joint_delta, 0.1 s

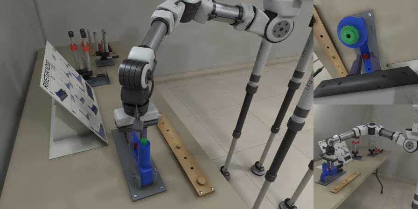R joints 9 104 -115 75 -69 70 140, 802 249 853, 1 0 -100, 99 15 1, 25. Torso joints 633. Base. Camera 856 709 1293, -20 -81 -55, -97 22 2

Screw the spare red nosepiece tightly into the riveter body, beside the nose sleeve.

R500499501497501502496505
